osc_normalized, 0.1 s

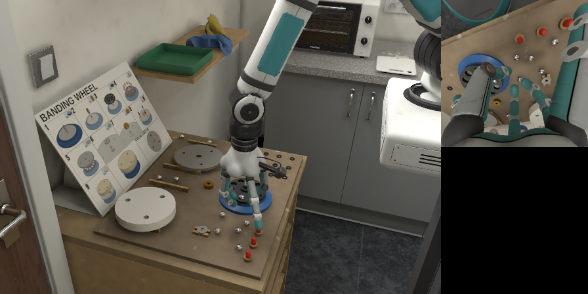R 452 195 934, 0 0 -100, 95 32 0, 27, tips 0 -21 147, 112 -36 129, 12 18 147, -13 17 146, -111 -36 131. Base. Camera 231 990 1562, 28 -81 -51, -94 -34 2

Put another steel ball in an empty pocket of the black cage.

[-0.015, 0.037, -0.006, -0.007, 0.003, -0.116, 0.66, 0.000, 0.000, 0.000, 0.000, 0.000, 0.000, 0.000, 0.000, 0.000, 0.000, 0.000, 0.000, 0.000, 0.000, 0.000, 0.000, 0.000, 0.000]
